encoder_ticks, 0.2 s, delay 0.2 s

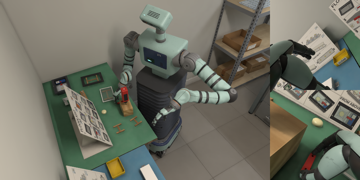R joints -2 17 -30 134 16 -102 101, 359 -143 12, 17 29 -94, 87 -50 0, 23, tips 14 13 104, 13 60 105, 6 37 59. L joints 13 74 -7 137 51 -59 65, 463 267 210, 44 -13 -89, -86 23 -46, 81, tips 13 10 103, 18 -89 104, 3 -89 105. Torso joints 246. Base. Camera 1069 595 1165, -54 -44 -71, -60 80 -4
2023,2247,1705,3578,2234,882,3193,23,14,13,104,13,60,105,6,37,59,2196,2889,1967,3606,2623,1373,2785,81,13,10,103,18,-89,104,3,-89,105,246,0,0,2048

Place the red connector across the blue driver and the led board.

2023,2242,1708,3584,2238,872,3190,8,13,25,103,14,51,103,6,37,55,2196,2889,1967,3606,2623,1373,2785,81,13,10,103,18,-89,104,3,-89,105,246,0,0,2048
